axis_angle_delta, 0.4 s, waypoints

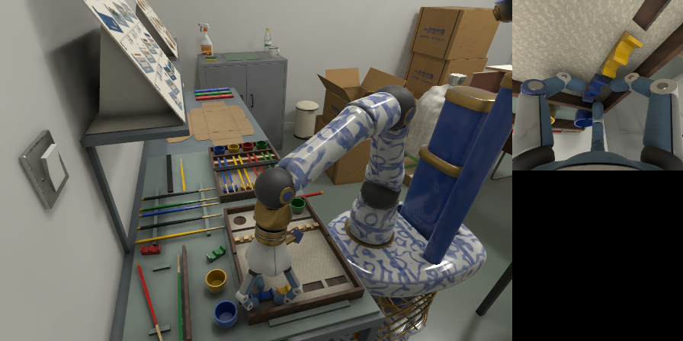R 503 242 30, 12 18 -98, 0 98 19, 40, tips 0 -28 133, 25 14 133, -24 14 132. Base. Camera 606 573 569, -21 -81 -54, -97 26 0

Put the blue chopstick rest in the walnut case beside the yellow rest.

position: 0.0 0.1 1.1; rotation: -0.37 0.93 -0.03 0.2; gripper: 4.2; thumb: 0.0 -0.1 0.1; index: 0.0 0.0 0.0; middle: -0.2 0.0 0.1
